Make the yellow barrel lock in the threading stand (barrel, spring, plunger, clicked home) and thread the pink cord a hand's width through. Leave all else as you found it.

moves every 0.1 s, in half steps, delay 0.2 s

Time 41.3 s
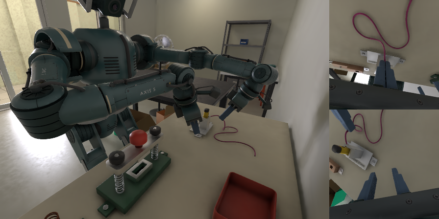C524 R529570372534588533517529406036e446533317 L559572396458587525448500414000e538519443

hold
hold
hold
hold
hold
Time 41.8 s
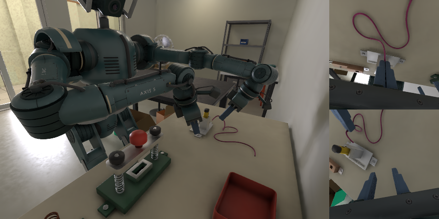C524 R529570372534588533517529406036e446533317 L559572396458587525448500414000e538519443

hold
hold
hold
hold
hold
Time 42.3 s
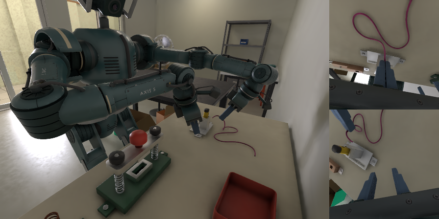C524 R529570372534588533517529406036e446533317 L559572396458587525448500414000e538519443

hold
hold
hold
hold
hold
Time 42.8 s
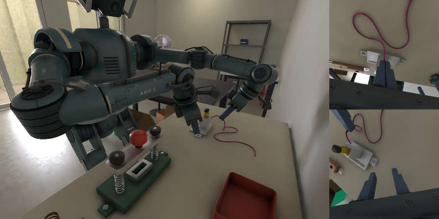C524 R529570372534588533517529406036e446533317 L559572396458587525448500414000e538519443

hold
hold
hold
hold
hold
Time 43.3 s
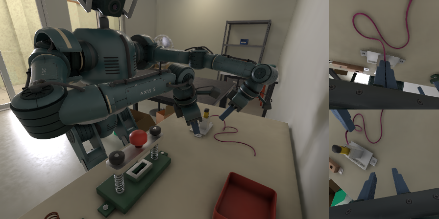C524 R529570372534588533517529406036e446533317 L559572396458587525448500414000e538519443

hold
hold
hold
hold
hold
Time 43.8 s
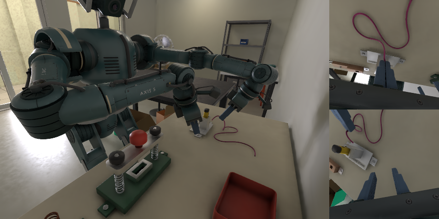C524 R529570372534588533517529406036e446533317 L559572396458587525448500414000e538519443

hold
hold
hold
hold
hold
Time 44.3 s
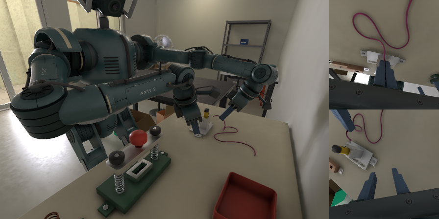C524 R529570372534588533517529406036e446533317 L559572396458587525448500414000e538519443

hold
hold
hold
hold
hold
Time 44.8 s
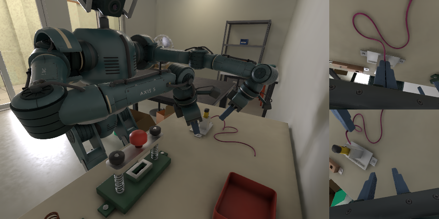C524 R529570372534588533517529406036e446533317 L559572396458587525448500414000e538519443

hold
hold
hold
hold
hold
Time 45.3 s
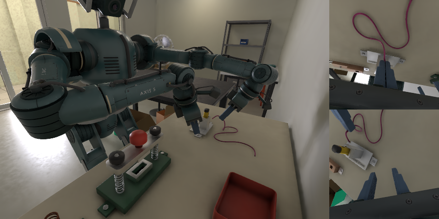C524 R529570372534588533517529406036e446533317 L559573396458587525448500414000e538519443

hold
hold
L499496499
L499492499
L499490499499502499500
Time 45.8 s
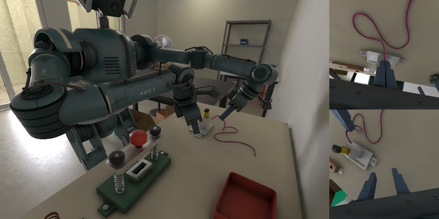C524 R529570372534588533517529406036e446533317 L559572396458587525448500414000e538519443

L500492500
hold
hold
hold
hold
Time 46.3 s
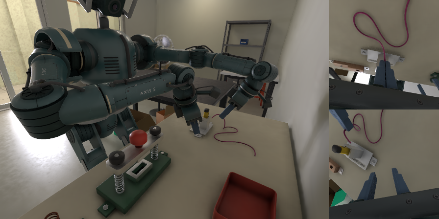C524 R529570372534588533517529406036e446533317 L559571396459588525448500415000e538518443

L499500499
hold
hold
hold
hold
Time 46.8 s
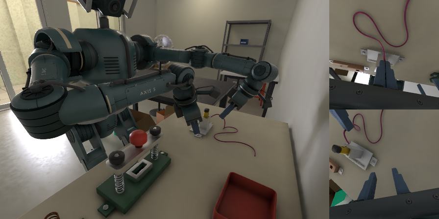C524 R529570372534588533517529406036e446533317 L559571396459588525448500415000e538518443

hold
hold
hold
hold
hold
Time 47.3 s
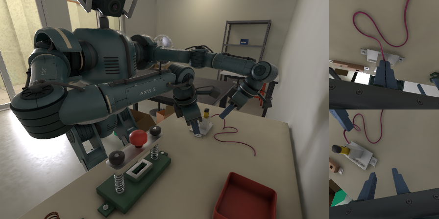C524 R529570372534588533517529406036e446533317 L559571396459588525447500415000e538518443

hold
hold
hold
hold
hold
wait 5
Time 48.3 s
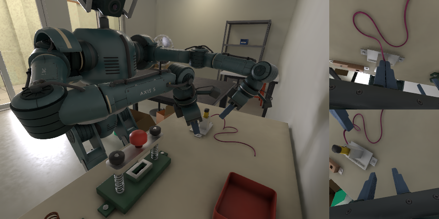C524 R529570372534588533517529406036e446533317 L559571396459588525447500415000e538518443

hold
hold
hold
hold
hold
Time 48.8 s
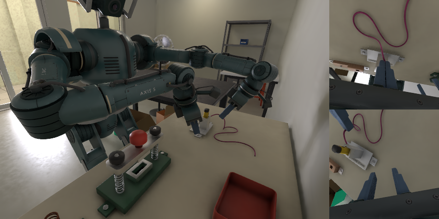C524 R529570372534588533517529406036e446533317 L559571396459588525448500415000e538518443

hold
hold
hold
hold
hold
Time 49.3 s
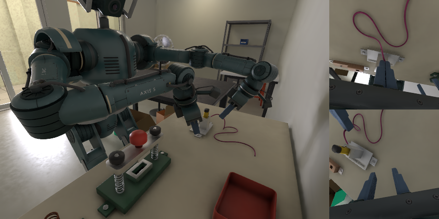C524 R529570372534588533517529406036e446533317 L559571396459588525448500415000e538518443

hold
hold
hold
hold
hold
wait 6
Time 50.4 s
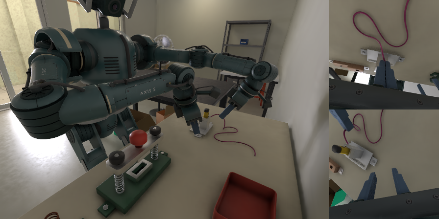C524 R529570372534588533517529406036e446533317 L559571396459588525447500415000e538518443

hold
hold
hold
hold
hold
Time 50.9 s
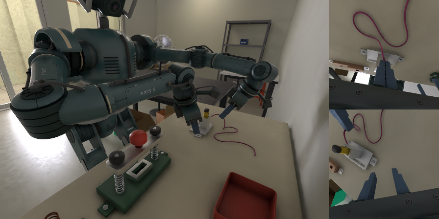C524 R529570372534588533517529406036e446533317 L559571396459588525447500415000e538518443

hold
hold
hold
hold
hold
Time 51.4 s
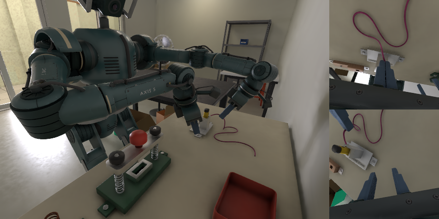C524 R529570372534588533517529406036e446533317 L559571396459588525447500415000e538518443

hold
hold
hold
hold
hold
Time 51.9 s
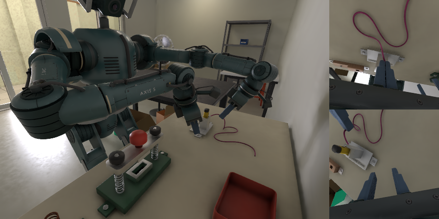C524 R529570372534588533517529406036e446533317 L559571396459588525447500415000e538518443

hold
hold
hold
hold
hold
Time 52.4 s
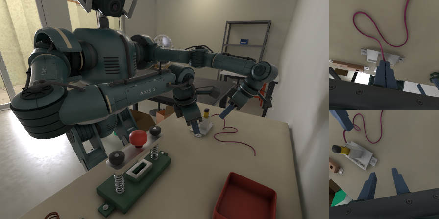C524 R529570372534588533517529406036e446533317 L559571396459588525447500415000e538518443

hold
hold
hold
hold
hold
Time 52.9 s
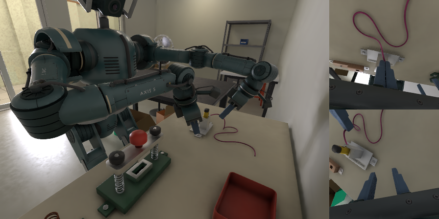C524 R529570372534588533517529406036e446533317 L559571396459588525448500415000e538518443

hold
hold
L500496500
L501492501501498501500
hold
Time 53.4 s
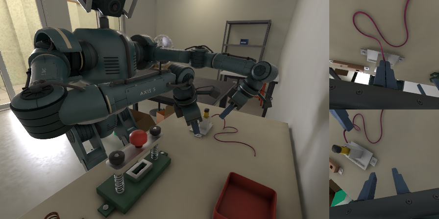C524 R529570372534588533517529406036e446533317 L559570396459588525447500415000e538518443

hold
hold
hold
hold
hold
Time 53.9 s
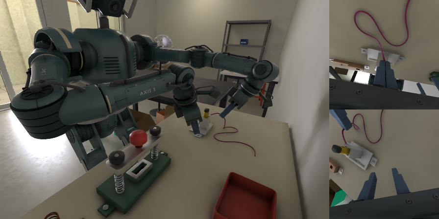C524 R529570372534588533517529406036e446533317 L559570396458587525448500414000e538518443

hold
hold
hold
hold
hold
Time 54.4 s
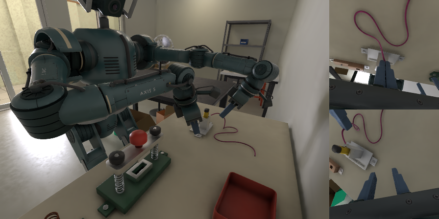C524 R529570372534588533517529406036e446533317 L559570396458587525448500414000e538518443

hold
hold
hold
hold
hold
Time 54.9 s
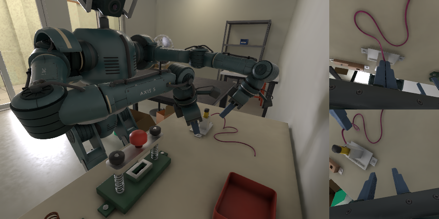C524 R529570372534588533517529406036e446533317 L559570396458587525448500414000e538518443

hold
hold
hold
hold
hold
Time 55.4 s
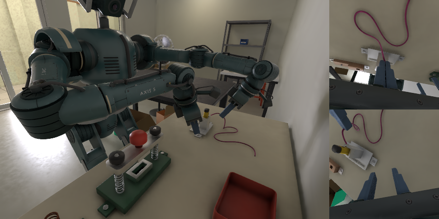C524 R529570372534588533517529406036e446533317 L559570396458587525448500414000e538518443

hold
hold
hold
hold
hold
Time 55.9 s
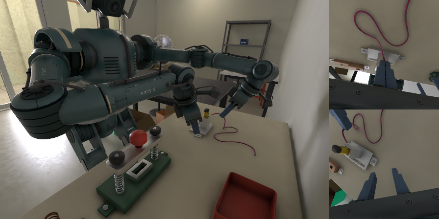C524 R529570372534588533517529406036e446533317 L559570396458587525448500414000e538518443

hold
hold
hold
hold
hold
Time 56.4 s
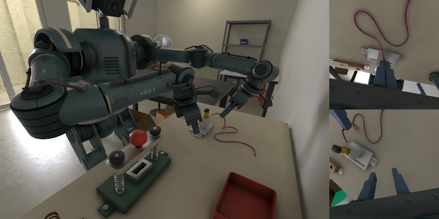C524 R529570372534588533517529406036e446533317 L559570396458587525448500414000e538518443

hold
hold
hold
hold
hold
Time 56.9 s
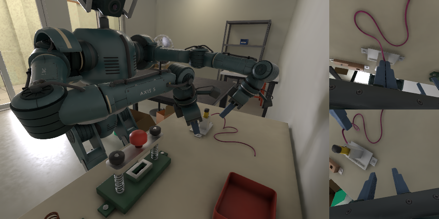C524 R529570372534588533517529406036e446533317 L559570396458587525448500414000e538518443

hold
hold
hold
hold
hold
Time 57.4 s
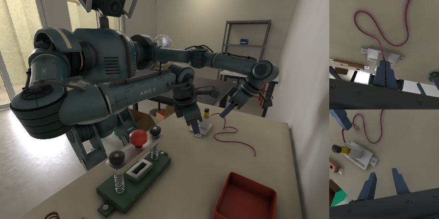C524 R529570372534588533517529406036e446533317 L559570396458587525448500414000e538518443

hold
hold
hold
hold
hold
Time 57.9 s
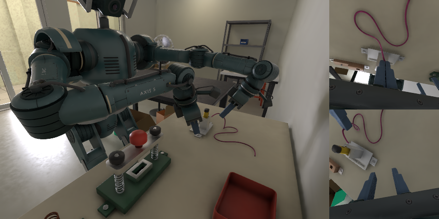C524 R529570372534588533517529406036e446533317 L559570396458587525448500414000e538518443

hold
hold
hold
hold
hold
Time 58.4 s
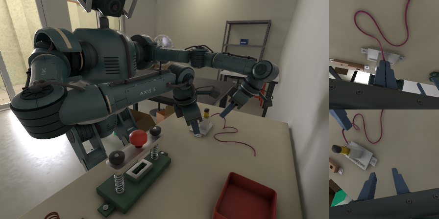C524 R529570372534588533517529406036e446533317 L559570396458587525448500414000e538518443

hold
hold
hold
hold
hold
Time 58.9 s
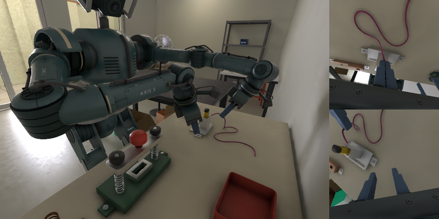C524 R529570372534588533517529406036e446533317 L559570396458587525448500414000e538518443

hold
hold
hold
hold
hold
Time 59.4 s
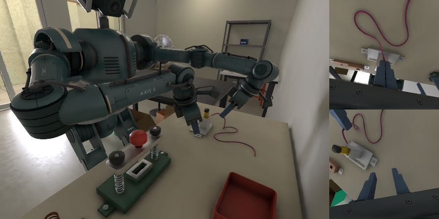C524 R529570372534588533517529406036e446533317 L559570396458587525448500414000e538518443

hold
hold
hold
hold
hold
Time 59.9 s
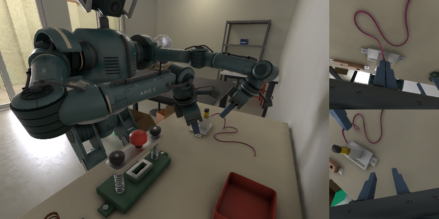C524 R529570372534588533517529406036e446533317 L559570396458587525448500414000e538518443

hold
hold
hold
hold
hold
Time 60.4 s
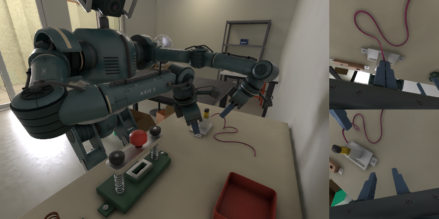C524 R529570372534588533517529406036e446533317 L559570396458587525448500414000e538518443

L508504512496504496500
L517508529491508492500
L526514548487512485500
L531520564483516480500e535486610
L529524572481518477500
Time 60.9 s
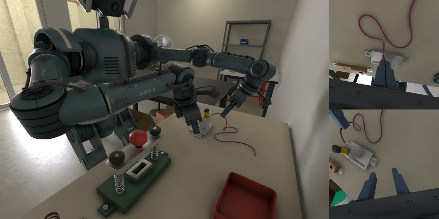C524 R529570372534588533517529406036e446533317 L561571400463590523445499417000e541517448

L525530580479520476500
L514536580479520476500
L505538578479520476500
L499538569481518480500
L498536558484514482500
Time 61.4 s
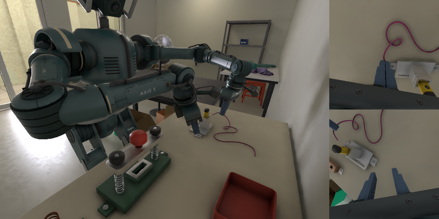C524 R529570372534588533517529406036e446533317 L567580422490599508429499429000e548517488

L498530538490510488500
L498526520495506493500
L499524507e498502509
L499522504500500500518
L501512501
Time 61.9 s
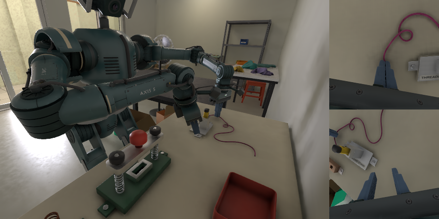C524 R529570372534588533517529406036e446533317 L567588432500600500424500435000e545519502

hold
hold
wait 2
L500502497500486500497
L500506497500472500500
L500506497500478500497
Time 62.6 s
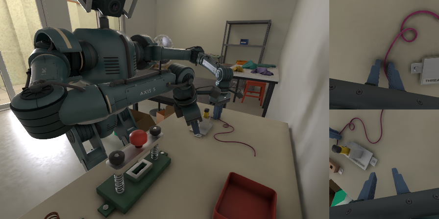C524 R529570372534588533517529406036e446533317 L567590432500600500424500434018e545520502

L500502500
L500502500500500500497
L500502500500500500500
L500502500500500500497
hold
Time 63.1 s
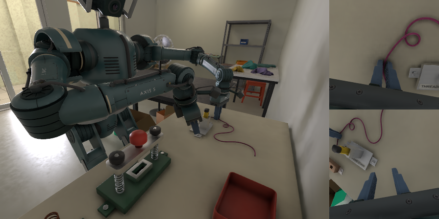C524 R529570372534588533517529406036e446533317 L567590431500600500433500426008e545520501

hold
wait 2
L500488500
L500470500
L501454496
L502446489501500501500
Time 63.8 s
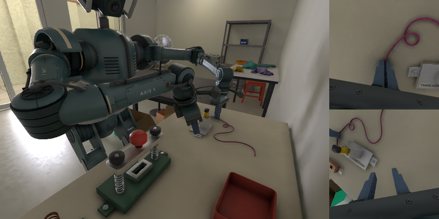C524 R529570372534588533517529406036e446533317 L567588431500600500433500426003e545519502

L508454464507504507500
L511464440513506512500e517480410
L509470422516508518500
L506472416516508518500
L490480416518510516500
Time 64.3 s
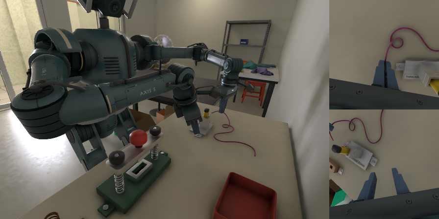C524 R529570372534588533517529406036e446533317 L569577422494600507431501428003e547515492

L476486416519510517500
L465492422518508516500
L462496435515506513500
L470498456510506509500
L479500473507504507500
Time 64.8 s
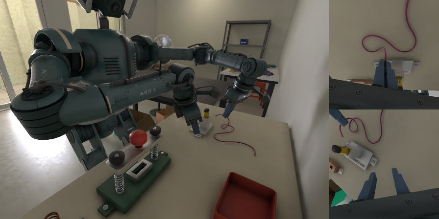C524 R529570372534588533517529406036e446533317 L563572399478594525425500434003e543516453

L491500486
hold
hold
hold
L499498501500496503500
